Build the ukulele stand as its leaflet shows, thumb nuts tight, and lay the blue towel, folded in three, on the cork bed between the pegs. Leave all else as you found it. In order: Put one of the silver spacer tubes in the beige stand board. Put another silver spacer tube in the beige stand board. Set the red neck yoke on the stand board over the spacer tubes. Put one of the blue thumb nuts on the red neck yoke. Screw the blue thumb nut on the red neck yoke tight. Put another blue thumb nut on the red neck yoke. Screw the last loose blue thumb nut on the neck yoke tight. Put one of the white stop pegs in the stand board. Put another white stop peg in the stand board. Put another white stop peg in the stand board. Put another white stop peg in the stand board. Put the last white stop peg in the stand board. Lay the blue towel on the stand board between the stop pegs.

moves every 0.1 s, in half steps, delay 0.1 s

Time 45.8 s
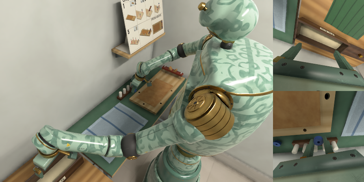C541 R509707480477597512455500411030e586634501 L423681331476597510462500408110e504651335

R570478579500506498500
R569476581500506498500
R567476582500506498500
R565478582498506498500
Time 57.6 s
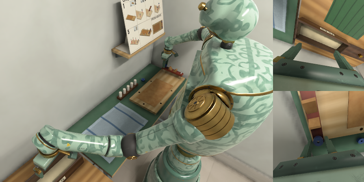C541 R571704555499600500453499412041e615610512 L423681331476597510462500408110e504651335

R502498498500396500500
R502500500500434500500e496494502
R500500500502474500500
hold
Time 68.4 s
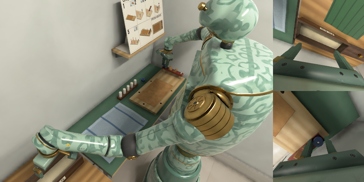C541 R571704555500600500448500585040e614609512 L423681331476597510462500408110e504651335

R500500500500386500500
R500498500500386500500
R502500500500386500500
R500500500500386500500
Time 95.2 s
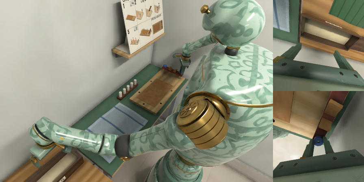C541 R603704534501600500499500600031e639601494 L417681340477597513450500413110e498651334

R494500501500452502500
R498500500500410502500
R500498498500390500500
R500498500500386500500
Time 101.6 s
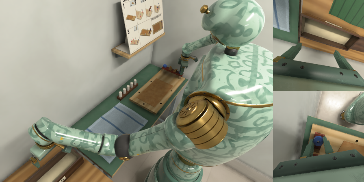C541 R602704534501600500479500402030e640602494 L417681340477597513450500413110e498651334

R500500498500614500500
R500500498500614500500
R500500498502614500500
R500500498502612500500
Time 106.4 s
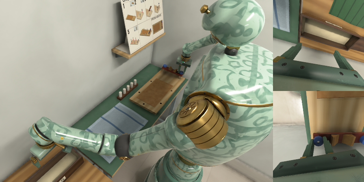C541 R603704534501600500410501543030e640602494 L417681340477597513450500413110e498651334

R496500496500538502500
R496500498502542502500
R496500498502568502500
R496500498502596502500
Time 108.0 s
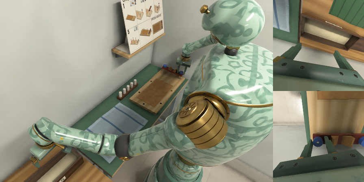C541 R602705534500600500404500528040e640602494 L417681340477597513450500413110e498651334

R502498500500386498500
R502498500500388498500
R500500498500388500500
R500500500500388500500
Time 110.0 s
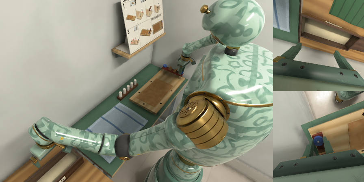C541 R602705534500600500426500433031e640602494 L417681340477597513450500413110e498651334

R500500498500614500500
R500500496502614500500
R498500496502612500500
R498500496500612502500
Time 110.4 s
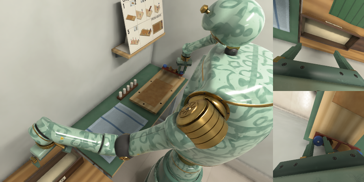C541 R603705534501600501401501511031e640602494 L417681340477597513450500413110e498651334

R498500496500614502500
R496500496500614502500
R496500496502614502500
R496500496502614502500
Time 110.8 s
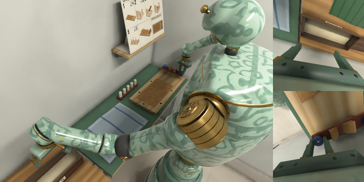C541 R603705534501600500442500581031e640602494 L417681340477597513450500413110e498651334

R494500499500606502500
R494500499500568502500
R496500500500518502510
R496500500500458502510
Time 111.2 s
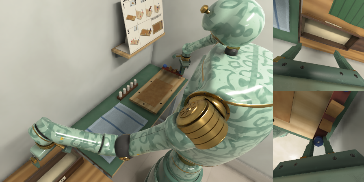C541 R603705534501600500497500600030e640602494 L417681340477597513450500413110e498651334

R498500500500412500500
R500498498500390500500
R502498498500386500500
R502500500500388500500
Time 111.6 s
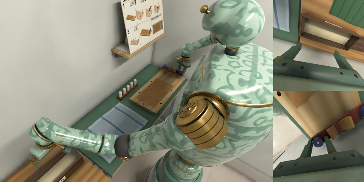C541 R602705534500600500439500579040e640602494 L417681340477597513451500413110e498651334

R500500500498386500500
R500500500498386498500
R500498500500386498500
R500498500500388500500
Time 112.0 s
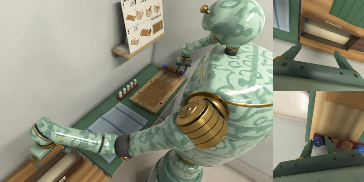C541 R602705534500600500400500508040e640602494 L417681340477597513450500413110e498651334

R500498500500386500500
R502500500500386500500
R502500500498386498500
R500500500500388498500
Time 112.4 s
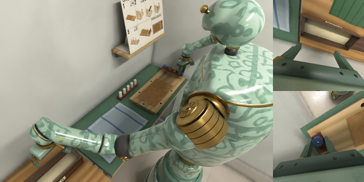C541 R602705534500600501421500438040e640602494 L417681340477597513450500413110e498651334

R500500498500386500500
R500498498500388500500
R500498500500394500500
R502500500500434500500
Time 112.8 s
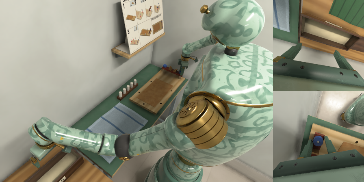C541 R602705534500600501502501400040e640602493 L417681340477597513450500413110e498651334

R502500500500474500500
hold
hold
R500498500500548500460
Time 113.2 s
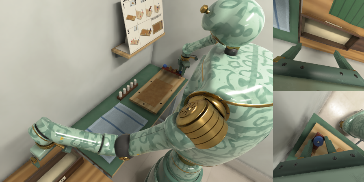C541 R602705534500600501522501403040e640602493 L417681340477597513450500413110e498651334

R500500500500594500500
R500500500500612500500
R500500500500608500500
R500500500500472500500
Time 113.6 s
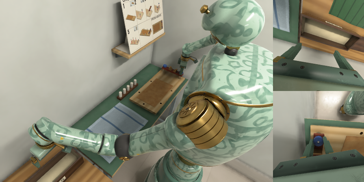C541 R602705534500600500460500408031e640603493 L417681340477597513450500413110e498651334

hold
hold
hold
hold
R502498500502514500500
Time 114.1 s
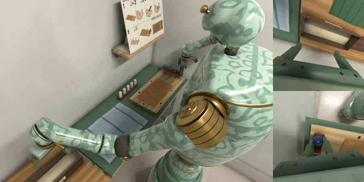C541 R602705534500600500480500402030e640603493 L417681340477597513450500413110e498651334

R502498500502528500500
R502500500500538500500
R500500500500540500500
R500500500500542500500
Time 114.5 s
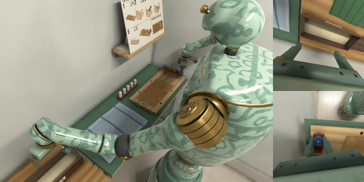C541 R602705534500600500465500406030e640603493 L417681340477597513450500413110e498651334

R500500500500542500500
R500498498500542500500
R500498498500540502500
R500498498500540502500
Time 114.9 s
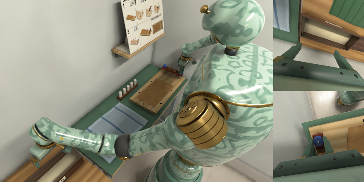C541 R602705534501600500440500420031e640603493 L417681340477597513450500413110e498651334

R500500498500540500500
R500500498500538500500
R500500498500538500500
R500498498500538500500
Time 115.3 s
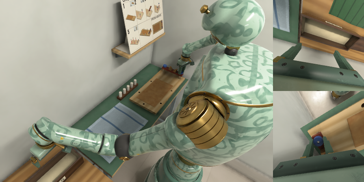C541 R602705534500600500420500440031e640603493 L417681340477597513450500413110e498651334

R498498498500538500500
R498498500500524500500
R498500498500510500500
hold
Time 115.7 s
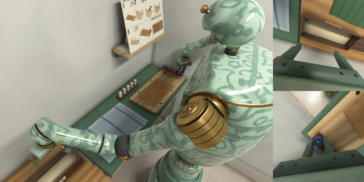C541 R602705534501600500409501459031e640603493 L417681340477597513450500413110e498651334

hold
R500498500500500500500
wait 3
R500498500500500500511
hold
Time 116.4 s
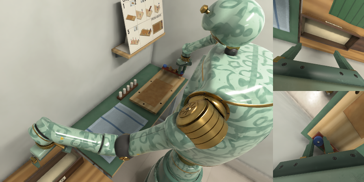C541 R602705534501600500408501460031e640603493 L417681340477597513450500413110e498651334

hold
hold
R500500500500498500500
R500500498500470500500
R500500498500434500500
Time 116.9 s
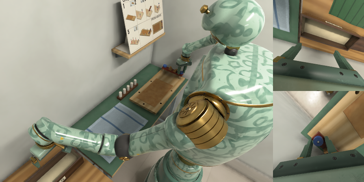C541 R602705534501600500409501457042e640603494 L417681340477597513450500413110e498651334

R500500498500442500500
R500500498500474500500
R500500500500494500500
hold
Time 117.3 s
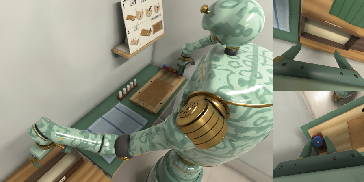C541 R602705534500600500428501431042e640603493 L417681340477597513450500413110e498651334

hold
R500476498
R498454498
R481454496500500502500
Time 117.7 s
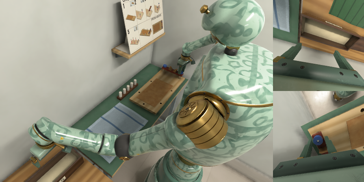C541 R602703534500600500428501431042e640601494 L417681340477597513450500413110e498651334

R459468490502498504500
R428480483507492509500
R405486478510486515500
R390496469512484519500
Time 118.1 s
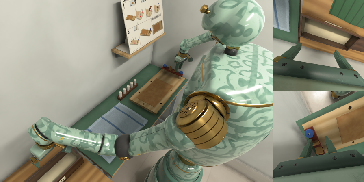C541 R591695531495600504430500428042e640596494 L417681340477597513450500413110e498651334

R392506467512484519494
R392514465510484519500
R390516463510482517500
R390512465510482515500
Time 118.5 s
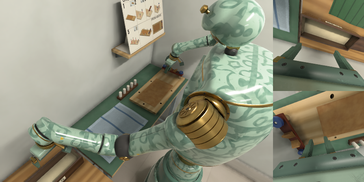C541 R567697524481598510440497420036e637607494 L417681340477597513450500413110e498651334

R388508465510484515500
R390504467510484517500
R390504469512484517500
R390504471512484517500
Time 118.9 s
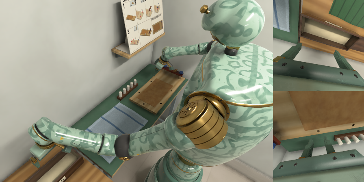C541 R543698517469594514451497413036e629623492 L417681340477597513450500413110e498651334

R388506471510482517500
R389512473510482517500
R395518477512484517500
R414520483509488513500
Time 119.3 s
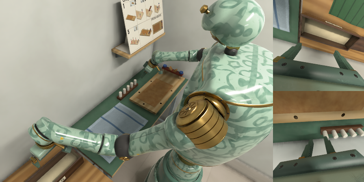C541 R519700512456588517462499407036e615635488 L417681340477597513450500413110e498651334

R438520488507492509500
R469512495
R494506499
hold
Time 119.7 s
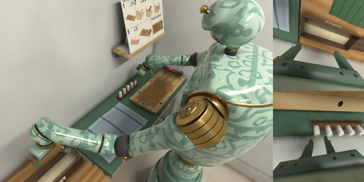C541 R508704510451585518467501406036e604642483 L417681340477597513450500413110e498651334

R504500500
R502502500
R500520502
R498538504
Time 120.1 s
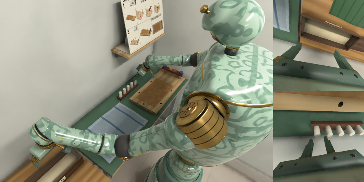C541 R508704510450585518467501406036e605642483 L417681340477597513450500413110e498651334

R498542502
R500536500
R502520500
hold
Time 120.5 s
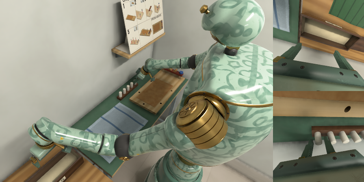C541 R508713510451585518467501406036e602644481 L417681340477597513450500413110e498651334

hold
R502498500500500500464
hold
R500500500
hold
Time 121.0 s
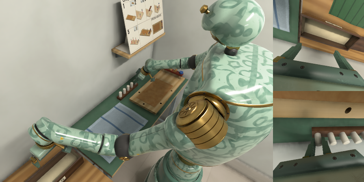C541 R508713510451585518467501406020e602645481 L417681340477597513450500413110e498651334

hold
hold
R504480500
R510462497500502502500
R531456493500504502500
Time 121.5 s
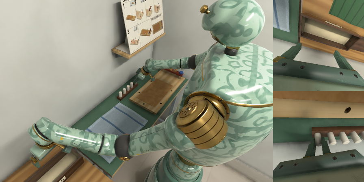C541 R508711510451585518467501406019e602644481 L417681340477597513450500413110e498651334

R555460490500506500500
R581468486500508502500
R596480480500510502500
R604494475500512502500
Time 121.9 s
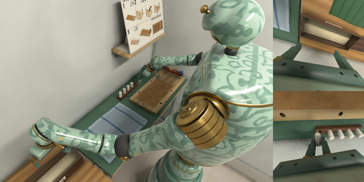C541 R519703508450584521462501407019e616640484 L417681340477597513450500413110e498651334

R610506475500512500500
R610508475500512500500
R612502474500512500500
R610496475500512500500
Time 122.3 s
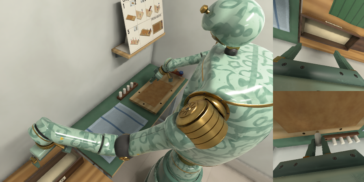C541 R539703504451584525455501411019e636630485 L417681340477597513450500413110e498651334

R612494474500512500500
R610504475498512498500
R602514475498510498500
R584522479498508498500
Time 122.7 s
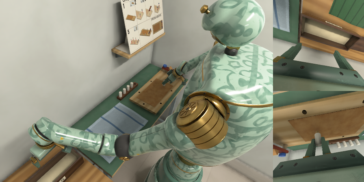C541 R565703498454584529447500415019e649614486 L417681340477597513450500413110e498651334

R561524486498506498500
R535516492
hold
hold
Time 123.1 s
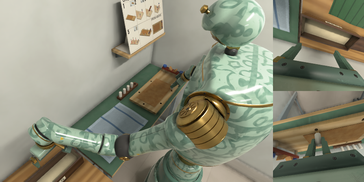C541 R578707494456585530443499418019e654609483 L417681340477597513450500413110e498651334

hold
R500502500502500498500
R502506502
R502508502
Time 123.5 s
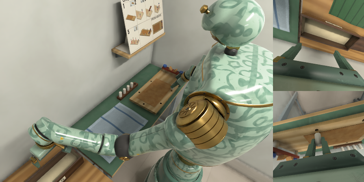C541 R579707494457585530443500418019e654610483 L417681340477597513450500413110e498651334

R502510500
R500510500
R500510500
R502512500
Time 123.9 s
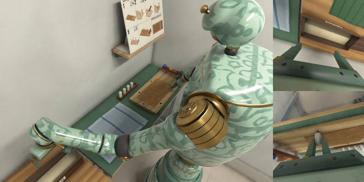C541 R579709495457585531443501418019e654612482 L417681340477597513450500413110e498651334

R500510500
R502510500500500498500
R500510500
R500510500
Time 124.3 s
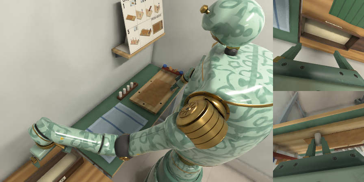C541 R579712495457585531443501418019e655614481 L417681340477597513450500413110e498651334

R502504500500500500514
R500500500
hold
hold
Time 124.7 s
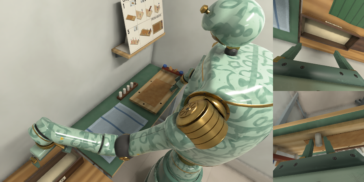C541 R579713495457585530443501418033e655616480 L417681340477597513450500413110e498651334

hold
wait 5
R498472502
R490448503
R474442503502500502500
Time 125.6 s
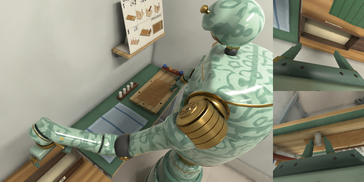C541 R579711495457585531443501418033e654614481 L417681340477597513450500413110e498651334

R456448505
R435456509502500504500
R419464510502502504503
R406476508
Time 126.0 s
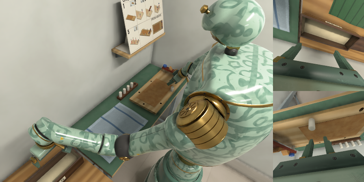C541 R570700496456584532443501418033e650608487 L417681340477597513450500413110e498651334

R396484505498500500500
R390490505
R388494507
R390500507500500500500
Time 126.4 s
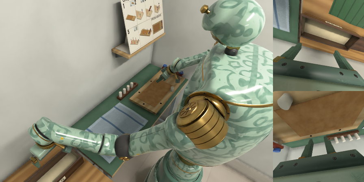C541 R549696498456584532442501418036e641627484 L417681340477597513450500413110e498651334

R390502509
R393504511500500500500
R393508511498500500500
R395518511
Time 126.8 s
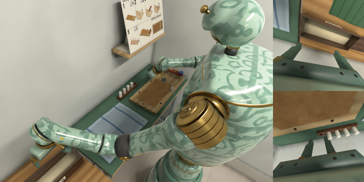C541 R525697499457585531443501418036e621643481 L417681340477597513451500413110e498651334

R403524510
R422526508
R446522506
R474514505
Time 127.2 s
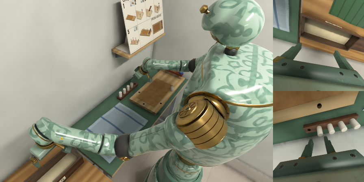C541 R504702501457585530443500418036e600649476 L417681340477597513451500413110e498651334

hold
hold
hold
hold
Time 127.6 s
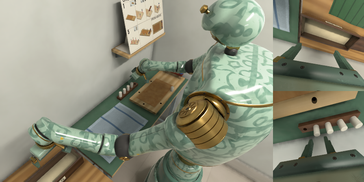C541 R501704501457585530443500418036e596650475 L417681340477597513450500413110e498651334

hold
R502520502
R504538502
R504544500
